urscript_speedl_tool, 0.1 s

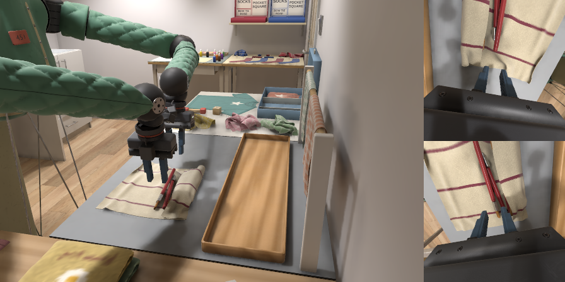R -146 418 781, 3 99 10, 97 -1 -22, 29. L -118 423 967, -2 99 -14, -98 1 22, 25. Base. Camera 494, 0 38 93, 100 1 0

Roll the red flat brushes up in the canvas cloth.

speedl(in_tool([0.001, 0.014, 0.000, 0.04, 0.04, 0.00]), a=5) # right
rq_move(188) # right
speedl(in_tool([-0.002, -0.006, -0.001, 0.00, 0.00, 0.00]), a=5) # left
rq_move(196) # left
set_base([0.000, 0.000, 0.00])
